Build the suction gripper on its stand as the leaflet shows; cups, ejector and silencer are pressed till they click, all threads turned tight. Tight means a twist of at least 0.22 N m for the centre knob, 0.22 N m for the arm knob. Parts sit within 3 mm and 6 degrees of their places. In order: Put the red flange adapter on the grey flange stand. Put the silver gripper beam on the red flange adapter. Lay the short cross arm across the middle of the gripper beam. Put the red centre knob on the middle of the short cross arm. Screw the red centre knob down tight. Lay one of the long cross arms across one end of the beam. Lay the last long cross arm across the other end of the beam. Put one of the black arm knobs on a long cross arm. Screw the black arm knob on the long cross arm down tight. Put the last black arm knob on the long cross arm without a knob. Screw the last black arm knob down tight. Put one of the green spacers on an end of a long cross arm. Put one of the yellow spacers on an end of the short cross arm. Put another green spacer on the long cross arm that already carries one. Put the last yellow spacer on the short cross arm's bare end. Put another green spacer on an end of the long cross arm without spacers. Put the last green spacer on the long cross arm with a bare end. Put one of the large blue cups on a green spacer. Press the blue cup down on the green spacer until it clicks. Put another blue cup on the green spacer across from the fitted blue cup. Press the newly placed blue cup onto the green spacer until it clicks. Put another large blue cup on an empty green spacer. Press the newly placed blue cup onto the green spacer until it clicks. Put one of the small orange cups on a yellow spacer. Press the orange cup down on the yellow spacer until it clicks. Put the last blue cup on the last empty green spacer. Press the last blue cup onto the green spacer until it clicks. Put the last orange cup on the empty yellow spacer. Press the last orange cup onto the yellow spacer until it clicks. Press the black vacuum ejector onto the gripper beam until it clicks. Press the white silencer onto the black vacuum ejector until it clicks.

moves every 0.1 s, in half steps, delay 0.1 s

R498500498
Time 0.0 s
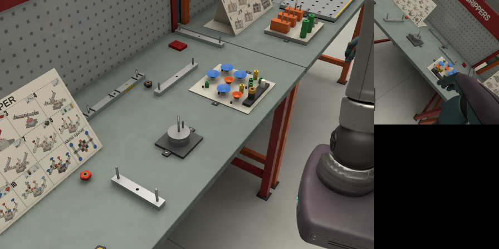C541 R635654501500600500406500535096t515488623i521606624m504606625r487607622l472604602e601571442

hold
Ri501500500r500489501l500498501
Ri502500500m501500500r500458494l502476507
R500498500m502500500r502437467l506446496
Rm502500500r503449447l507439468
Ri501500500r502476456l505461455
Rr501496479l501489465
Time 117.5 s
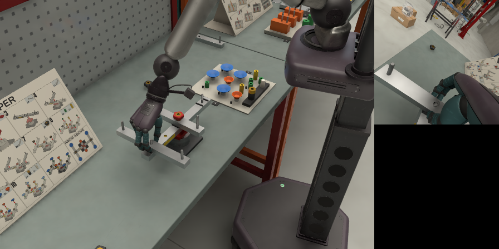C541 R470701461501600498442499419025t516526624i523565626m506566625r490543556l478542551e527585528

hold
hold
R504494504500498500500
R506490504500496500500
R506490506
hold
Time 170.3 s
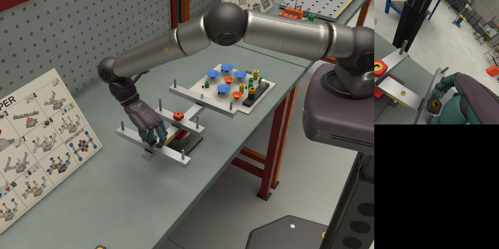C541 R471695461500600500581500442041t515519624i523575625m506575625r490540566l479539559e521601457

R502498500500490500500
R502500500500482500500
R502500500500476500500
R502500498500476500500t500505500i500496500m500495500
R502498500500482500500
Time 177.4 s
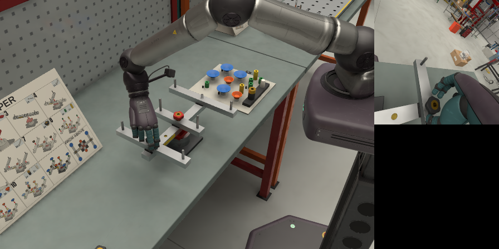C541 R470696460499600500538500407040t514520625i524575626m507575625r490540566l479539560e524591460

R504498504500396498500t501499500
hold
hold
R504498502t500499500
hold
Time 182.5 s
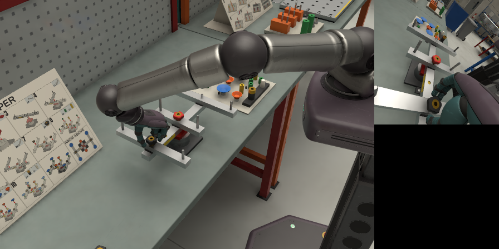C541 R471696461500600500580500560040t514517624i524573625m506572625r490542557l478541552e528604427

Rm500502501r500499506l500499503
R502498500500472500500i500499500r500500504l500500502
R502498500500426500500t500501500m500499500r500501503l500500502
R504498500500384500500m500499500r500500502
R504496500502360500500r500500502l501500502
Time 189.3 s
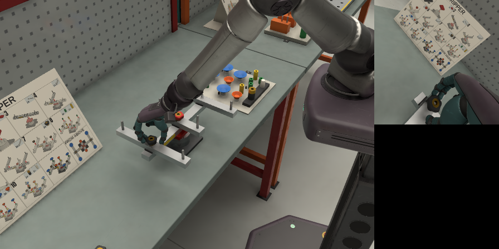C541 R471696461500600500403500525041t515517624i524573625m506573625r490541558l478541552e541571433

Rl501497504
R500498500500500500500r500499504l501498503
Ri500499500r500500502l501499503
hold
Rl500500502
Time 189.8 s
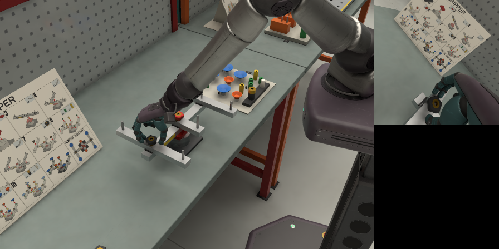C541 R471696461500600500403500525042t515518624i524575625m506575625r490540565l479539558e541572433

Rl500500501
hold
R504498502500494500500
R502500502500480500500
R502500504500466500500
R502500504500456500500
R502500504500458500500t500504500i500495500m500496500
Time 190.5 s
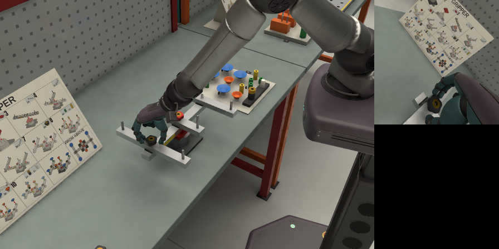C541 R470696461500600500401500517042t515518624i524575625m506575625r490540566l479539559e540571436

R502498502500470500500
Ri500495500m500496500
Rt500503500i500495500m500496500
Rt500503500i500495500m500496500
Rt500503500i500495500m500496500
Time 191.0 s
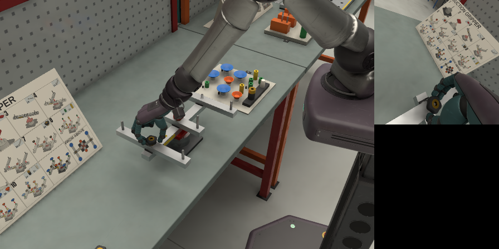C541 R470696461500600501400500498033t515522624i524569625m506570625r490540566l479539559e539569444

Rt500498500i500500499m500496500
Rm500496500
Rt500505499i500496499m500499499
Rt501520496i499489498m500492497r500500498l500500498
Rt502527493i498486497m499489496r500500497l501500497
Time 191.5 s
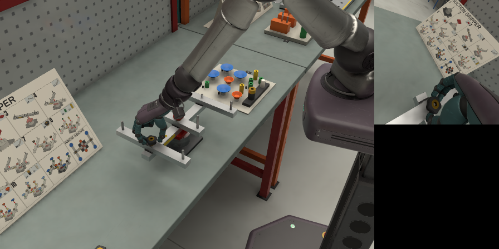C541 R470696461500600500400500498029t515522624i524567625m506567625r490540566l479539559e539569444

Ri498486496m499489495
R504500500498506500500t503526492i498485496m499488495r500500497l501501497
R502500500498524500500i498485495r500500497
R502500500500540500500l500500498
R504500500500552500500t505528491i497484495r499500497l500500498
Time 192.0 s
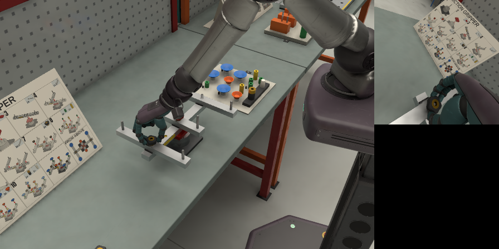C541 R470696461500600499400500504025t513525624i524566625m505565624r491540561l479540555e539569444

R504500500500556500500t506532488i497483494m500487494l500500498
R504498502500558500500t508535486i497481493m500485494r500501497l500501498
R504498502502560500500t508537485i497480493m500484493l500501498
R502498502502560500500r500501498
R502498500502560500500t509536485i496479492m500485493r499501499l500501499
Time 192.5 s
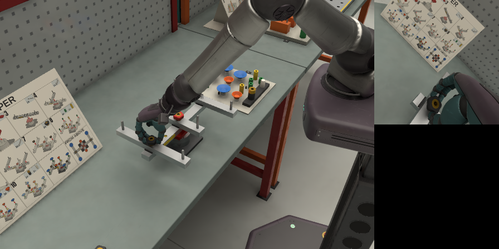C541 R471696461500600500409500541024t512526624i525565625m505564624r490541557l479541552e542572430

R502498500500560502500
R502500500500560502500
R502500502500560500500t511536485r500501499
R504498502500554500500e502526468
R504498502500538500500t513536484r500501499
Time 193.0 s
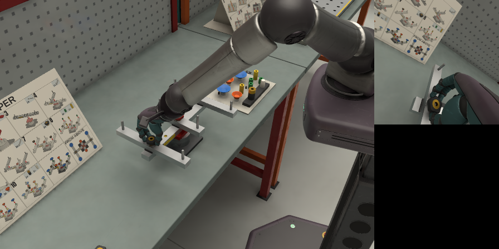C541 R470696461500600500429500570024t510526624i526564625m506565624r490542557l478541551e545578418

hold
Rt515536484
hold
hold
R504498502500516500500t515537484i494480492
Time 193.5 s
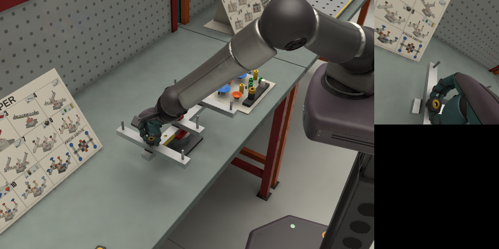C541 R470696461500600500441500581024t511526623i526564625m506565624r490543556l478541551e545580416

R504498502500528500500
R504498502500528500500
hold
Rt514537484
hold
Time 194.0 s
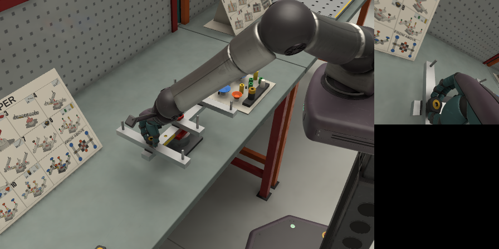C541 R470696461499600500451500587024t512525624i524565625m505565624r490543556l478541551e545582415

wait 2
Rt507520494i498489496m500492497
Rt499500500i500499500m500499500
Rt500498500i500502500m500502500
Rt500496500i500504500m500504500
Rt501492500i500509500m500510500r500499502l500499502
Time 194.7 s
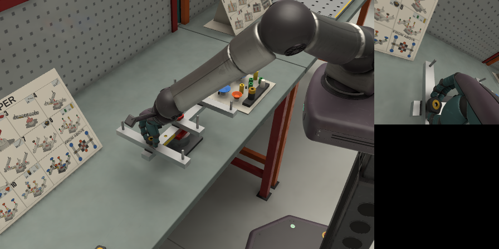C541 R470696461499600500452500588028t513523624i524566625m505566625r490543556l478541551e545582414

R502500500500502500500t501493500i499510500m500508501r500497503l500499504
Rt501496500i499506500r500498506l500499503
Rt501501500m501501500r500499504l501499505
R502498500i500499500l501499504
Rr500500502l501499504
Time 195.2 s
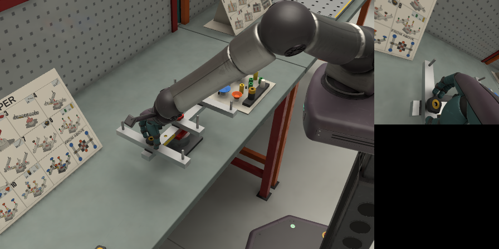C541 R471697461500600500453500588044t514516624i523576625m506575625r490540561l478540555e544582414

Rr500500502l500500502
Rr500500502
Rr500500502l500500501
Rr500500502
hold
R502482500
R502454500500498500500
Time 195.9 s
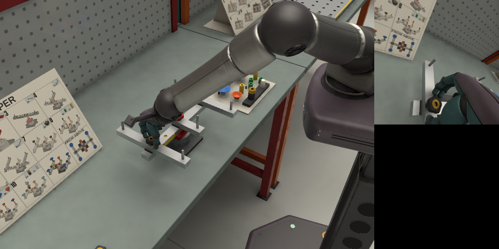C541 R471696461500600500453500588042t515518624i524575625m506575625r490540565l478539560e544582414

R493438481500492500500
R484444449500480500500
R471464415500466500500t500498500i500502500m500502500
R461488389500456500500
R454506376500450500500
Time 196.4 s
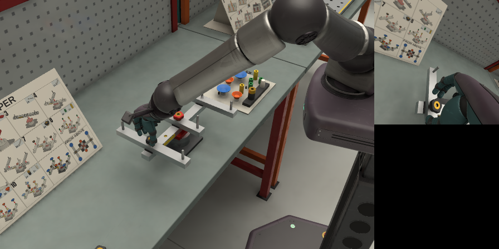C541 R468688455500600500446500584043t515518624i524576625m506576625r490540566l478539560e548577415

R452520368500448500500
R452528368500448500500
R452534366500448500500
R452538366500446502500
R452542366498446502500
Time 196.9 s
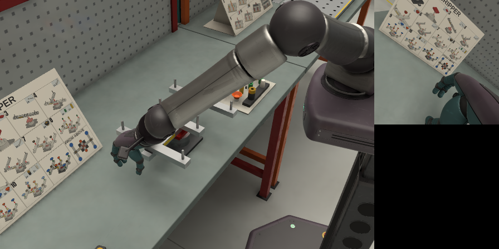C541 R457692427500600501418500558046t514516624i524577625m507577625r490540566l478539560e548581411

R452548366498446502500
R452552368498448500500
R454558368498448502500
R454562370498448502500
R459570382498454502500
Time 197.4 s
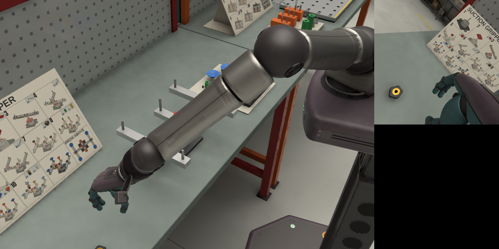C541 R447703400500600500403500525046t514516624i524577625m507577625r490540566l478539560e542592410

R464576401500460502500
R475568430500472502500
R487544461
R495520484
hold
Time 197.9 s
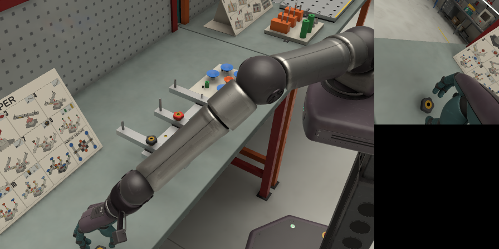C541 R441715384500600501400500503046t514516624i524577625m507577625r490540566l478539560e535609412

R502500500498498500500
hold
hold
hold
hold
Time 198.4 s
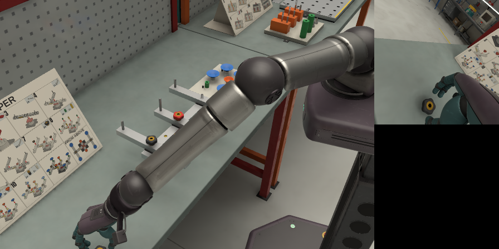C541 R441716384500600500400500502046t514516624i524577625m507577625r490540566l478539560e535611413

R502524500500498500500
R500544500500496500500t501505500i500495500m500495500
R500546500
R502528500500496500500
Rt500504500i500496500m500495500
Ri500496500
